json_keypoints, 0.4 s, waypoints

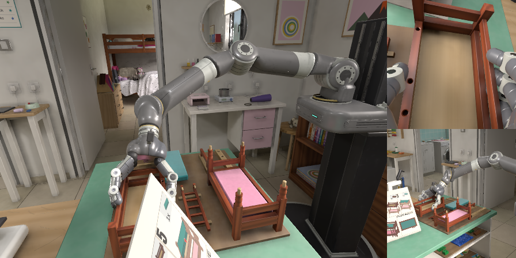R 769 398 78, 1 76 -65, 97 14 18, 116, tips 0 -74 176, 30 57 178, 0 66 178, -30 64 178. Base. Camera 639 842 438, -1 -93 -36, -100 2 -2
{"arm": {"points": [767.3, 306.9, 155.6, 702.4, 388.2, 65.0, 834.7, 407.9, 90.2], "thumb": [0.0, -73.7, 176.0], "index": [30.3, 57.2, 178.2], "middle": [0.0, 65.7, 177.9], "ring": [-30.3, 64.2, 178.0]}, "base": [0.0, 0.0, 0.000]}

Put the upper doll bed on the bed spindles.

{"arm": {"points": [716.8, 287.0, 211.7, 659.1, 369.3, 122.4, 776.9, 387.0, 144.9], "thumb": [0.0, -59.7, 176.9], "index": [30.3, 58.2, 178.1], "middle": [0.0, 54.8, 177.8], "ring": [-30.3, 54.2, 178.0]}}
